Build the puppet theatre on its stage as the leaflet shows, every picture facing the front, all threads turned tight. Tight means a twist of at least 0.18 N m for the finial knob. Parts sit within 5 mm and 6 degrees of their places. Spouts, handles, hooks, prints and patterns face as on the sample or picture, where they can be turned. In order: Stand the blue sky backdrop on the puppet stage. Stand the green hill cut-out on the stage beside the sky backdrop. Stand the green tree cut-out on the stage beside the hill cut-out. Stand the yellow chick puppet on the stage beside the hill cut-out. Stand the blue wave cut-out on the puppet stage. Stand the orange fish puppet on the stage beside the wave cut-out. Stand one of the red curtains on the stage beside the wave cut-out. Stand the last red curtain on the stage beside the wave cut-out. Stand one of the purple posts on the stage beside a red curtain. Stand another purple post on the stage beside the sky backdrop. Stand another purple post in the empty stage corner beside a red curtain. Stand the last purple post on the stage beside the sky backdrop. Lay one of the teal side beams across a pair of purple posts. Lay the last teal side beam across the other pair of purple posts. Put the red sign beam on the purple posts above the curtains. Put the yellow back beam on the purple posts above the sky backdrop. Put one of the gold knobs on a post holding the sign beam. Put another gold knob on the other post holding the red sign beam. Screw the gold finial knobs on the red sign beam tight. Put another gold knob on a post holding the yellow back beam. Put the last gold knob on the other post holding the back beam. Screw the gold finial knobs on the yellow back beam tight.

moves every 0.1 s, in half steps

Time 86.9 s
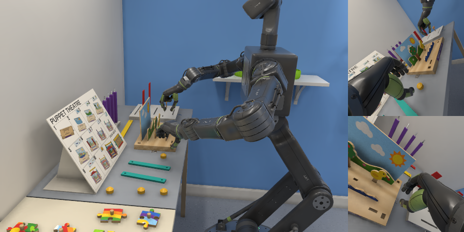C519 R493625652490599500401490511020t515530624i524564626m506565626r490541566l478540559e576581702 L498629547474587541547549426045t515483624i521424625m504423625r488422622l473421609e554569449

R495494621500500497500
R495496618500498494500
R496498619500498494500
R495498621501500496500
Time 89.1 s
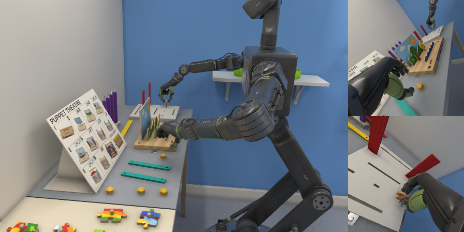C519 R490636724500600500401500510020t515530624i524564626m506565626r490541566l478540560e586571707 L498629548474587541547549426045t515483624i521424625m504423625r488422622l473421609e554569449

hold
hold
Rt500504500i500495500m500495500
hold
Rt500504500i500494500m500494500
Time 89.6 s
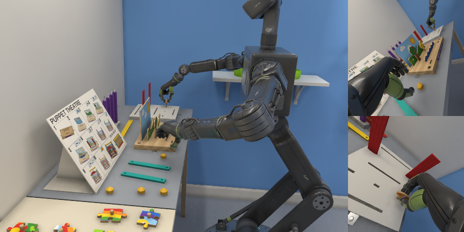C519 R490636724500600500401500510012t515533624i524560626m506560626r490541566l478540560e586571707 L498629548474587541547549426045t515483624i521424625m504423625r488422622l473421609e554569449

Rt500504500i500494500m500494500
Rt500504500i500494500m500494500
Rt500504500i500494499m500494499
Rt500504500i500495499m500495499
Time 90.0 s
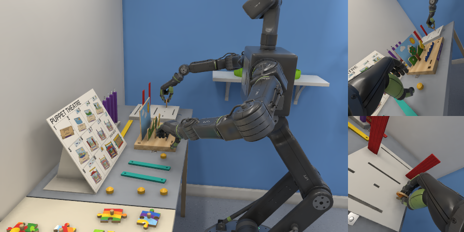C519 R490636724500600500401500510003t515536625i524554626m506554626r490541566l478540560e586571707 L498629548474587541547549426045t515483624i521424625m504423625r488422622l473421609e554569449

Rt500503499i500498499m500498499
Rt501509497i499496499m500497498r500500498l501500498
Rt502515494i498494497m499494496r500500497
Rt502515494i498493497l501500497
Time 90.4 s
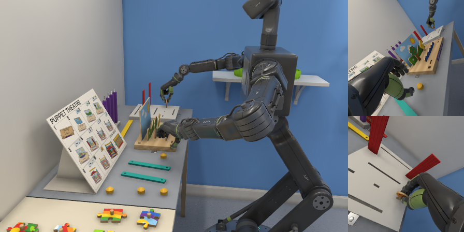C519 R490636724500600500401500510000t515538624i524553625m506553625r490541564l479540558e586571707 L498629548474587541547549426045t515483624i521424625m504423625r488422622l473421609e554569449

Rt502515495i498492497m499492497r500500497
Rr500500497l500500498
Rr500500497l500500498
Rr500500497l500500498
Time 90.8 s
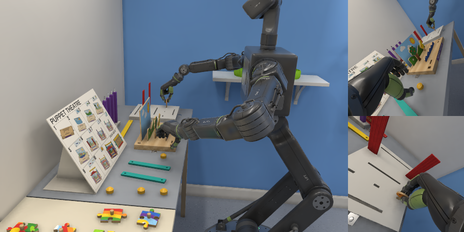C519 R490636724500600500401500510000t515538624i524553625m506553625r490540561l479540555e586571707 L498629548474587541547549426045t515483624i521424625m504423625r488422622l473421609e554569449

R501488499
R501474499r500501497l500501498
R501464490
R501462477500500503500
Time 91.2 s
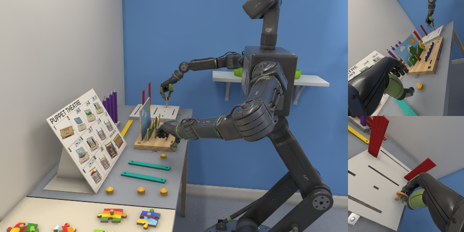C519 R490631722500600500401500511000t515538624i524553625m506553626r490541558l479541553e587569708 L498629548474587541547549426045t515483624i521424625m504423625r488422622l473421609e554569449

R503468454499500507500r499501498l500501498
R505482425496500510500
R508494400495502512500
R507496389497502513500
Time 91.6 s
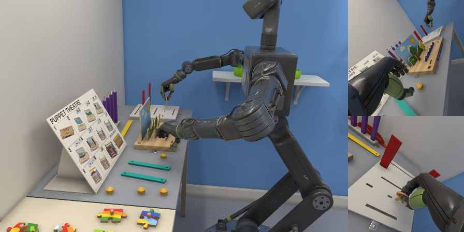C519 R490628705492600498401492511000t515538624i524553625m506553626r490542556l478542551e592565709 L498629548474587541547549426045t515483624i521424625m504423625r488422622l473421609e554569449

R508496385495500514500
R508496385494502513500
R507496383494502513500
R507494383495502514500e489518498
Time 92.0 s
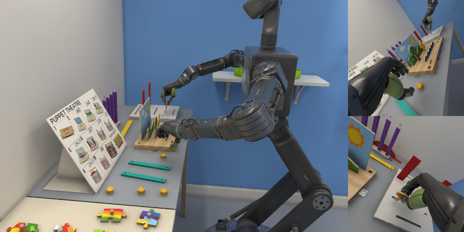C519 R491627679481598495402482512000t515538624i524553625m506553626r490542556l478542551e593566709 L498629547474587541547549426045t515483624i521424625m504423625r488422622l473421609e554569449

R507494386495502514500
R507494386495502514500
R507496386495502514500
R507496386495500514500
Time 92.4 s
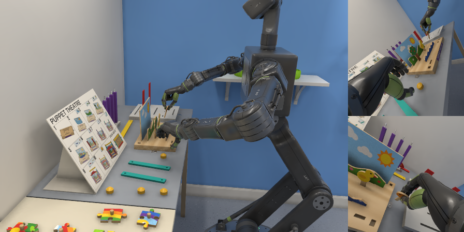C519 R492626653470595492405472514000t515538624i524553625m506553626r490542556l478542551e587575706 L498629547474587541547549426045t515483624i521424625m504423625r488422622l473421609e554569449

R507496386495500514500
R507496386495502514500e451582456
R506496388497502516500e448584447
R506496388497500516500e449588434
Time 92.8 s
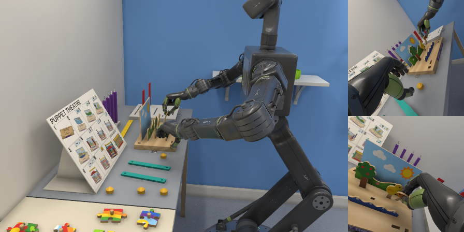C519 R493625628459591489409461516000t515538624i524553625m506553626r490542556l478542551e577593697 L498629547474587541547549426045t515483624i521424625m504423625r488422622l473421609e554569449

R508500397497500513500e457580430
R506506415496500510500e466564436
R505514443496500507500
R503524476499500504500
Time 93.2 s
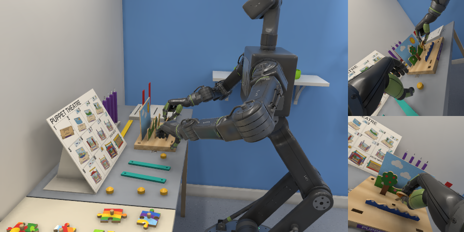C519 R493628612453587487412456518000t515538624i524553625m506553626r490542556l478542551e570608684 L498629547474587541547549426045t515483624i521424625m504423625r488422622l473421609e554569449

R503522497
hold
R503502503
hold
R501498501
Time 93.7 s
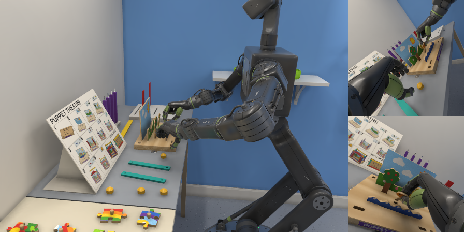C519 R494630612453587487412455518000t515538624i524553625m506553626r490542556l478542551e571609683 L498629547474587541547549426045t515483624i521424625m504423625r488422622l473421609e554569449

hold
hold
R502498504
hold
hold
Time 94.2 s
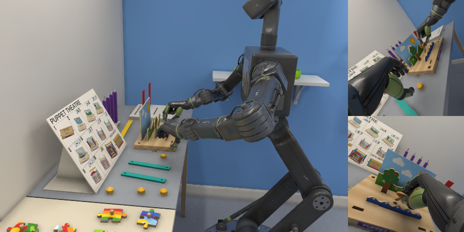C519 R493630612453587487412455518000t515538624i524553625m506553626r490542556l478542551e571609683 L498629547474587541547549426045t515483624i521424625m504423625r488422622l473421609e554569449

hold
R506506500499504501500
R508514499497506503500
R510512501
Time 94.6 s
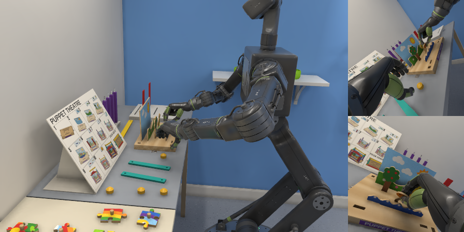C519 R494632612452587488413455520000t515538624i524553625m506553626r490542556l478542551e573610682 L498629547474587541547549426045t515483624i521424625m504423625r488422622l473421609e554569449

R509506502
R506502502500500497500
R503498503499500492500
R493496502503498481500
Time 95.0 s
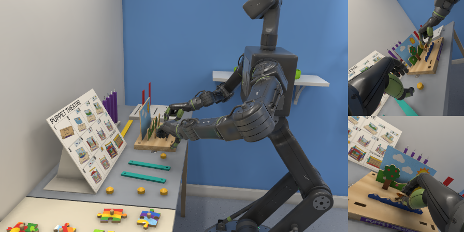C519 R495633612456589488411459520000t515537624i524553625m506553626r490542556l478542551e573610682 L498629547474587541547549426045t515483624i521424625m504423625r488422622l473421609e554569449

R485496502508494470500
R480496498511494467500e440478490
R481496494512496471500
R481500494513498479500
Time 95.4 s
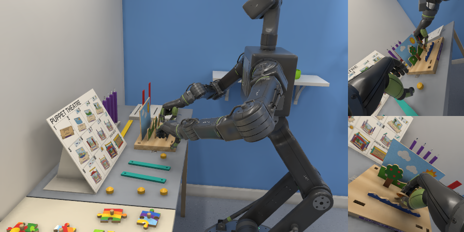C519 R491632612477597494404478514000t515537624i524552625m506553626r490542556l478542551e561607680 L498629547474587541547549426045t515483624i521424625m504423625r488422622l473421609e554569449

R483502493513500488500
R487504494511500494500
R491506495508500499500
hold
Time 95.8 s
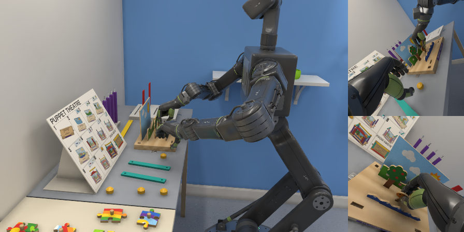C519 R488634610481598502403481513000t515538624i524553625m506553626r490542556l478542551e555607675 L497629547474587541547549426045t515483624i521424625m504423625r488422622l473421609e554569449

hold
hold
hold
R500500500t501508498i499496499m500496498r500501500
R500504500t500499500i500499500m500499500r500500499
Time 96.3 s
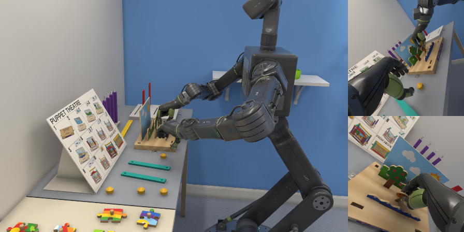C519 R488634610480598502403480513000t515538624i524553626m506553626r490542556l478542551e555607675 L498629547474587541547549426045t515483624i521424625m504423625r488422622l473421609e554569449

Rt500498500i500502500m500502500r500499500
R503496503t500496500i500505500m500504500r500499500
R503482503t500490499i501512499m500513499r500499502l500499501
R503466503t500489500i500513500m500513500r500499503l501497503
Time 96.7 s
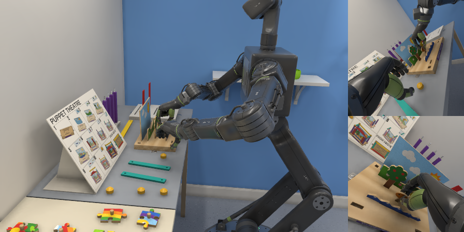C519 R488633611480598502403480513011t515533624i524558626m506559626r490541556l478541551e555607675 L498629547474587541547549426045t515483624i521424625m504423625r488422622l473421609e554569449

R505448512t500494500m500509500r500499507l501498505
R506436529500500497500i499504500m500503500l500499503
R506428553500500494500l500500502e497454543
R507428573500498494500r500500502l500500502
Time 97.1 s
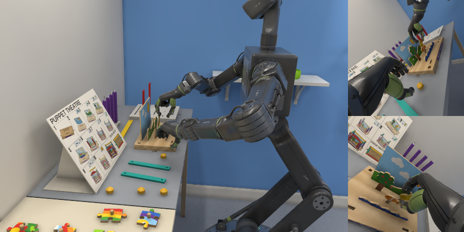C519 R489620617482598502402482513026t515526624i524567625m506567626r490540563l478539556e553600680 L498629547474587541547549426045t515483624i521424625m504423625r488422622l473421609e554569449

R505428585500498494500r500500502
R500432591500500494500r500500502l501500502
R485442593500500494500r500500502l501500502
R469458595499498492500
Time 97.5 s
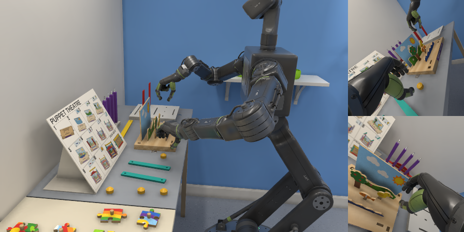C519 R488606637487599501402487512026t515526624i524567625m506567626r490540565l479539558e560588692 L498629547474587541547549426045t515483624i521424625m504423625r488422622l473421609e554569449

R453474595499498492500
R442486593501500493500l500500501
R436494590500500494500
R433496591500500494500
